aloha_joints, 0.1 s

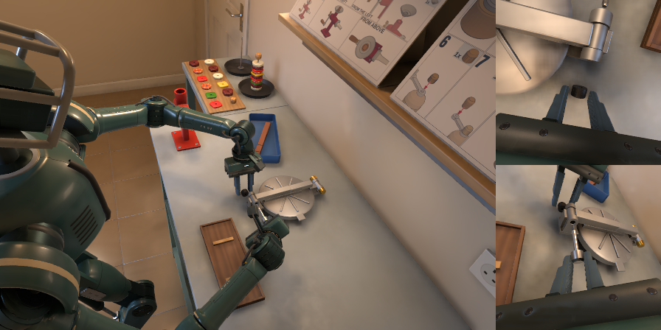R joints 36 9 -31 83 -116 65 -87, 554 42 53, 27 81 -52, 80 12 59, 19. L joints 64 41 -67 83 -102 86 -45, 530 216 20, 2 -17 -98, -99 -13 0, 32. Torso joints 398. Base. Camera 311 -555 841, 21 72 -66, 97 -24 5
[1.126, 0.715, -1.163, 1.443, -1.787, 1.505, -0.786, 0.29, 0.634, 0.152, -0.533, 1.445, -2.030, 1.133, -1.513, 0.17, 0.398, 0.000, 0.000, 0.000]

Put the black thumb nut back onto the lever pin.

[1.120, 0.712, -1.166, 1.439, -1.791, 1.497, -0.787, 0.29, 0.634, 0.153, -0.532, 1.445, -2.029, 1.133, -1.513, 0.00, 0.398, 0.000, 0.000, 0.000]
